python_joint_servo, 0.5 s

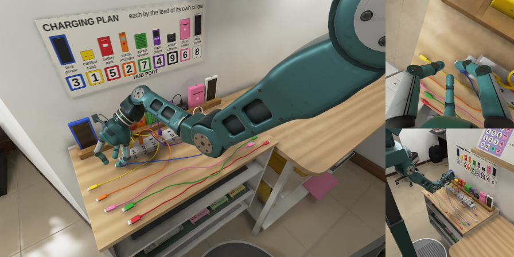R joints -15 28 64 57 -77 100, 524 255 49, 2 32 -95, -2 -95 -32, 27, tips 0 -22 153, 19 11 152, -19 11 153. Torso joints 741. Base. Camera 10 283 592, 61 -42 -67, -55 -83 1
arm.servo_j([-0.254, 0.485, 1.121, 1.001, -1.346, 1.738])
arm.gripper.move(0.027)
arm.move_thumb(0.000, -0.022, 0.153)
arm.move_index(0.019, 0.011, 0.152)
arm.move_middle(-0.019, 0.011, 0.153)
torso.move(0.741)
base.move(0.000, 0.000, 0.000)

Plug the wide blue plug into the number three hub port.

arm.servo_j([-0.309, 0.568, 0.990, 0.845, -1.372, 1.724])
arm.gripper.move(0.026)
arm.move_thumb(0.000, -0.021, 0.153)
arm.move_middle(-0.019, 0.010, 0.153)
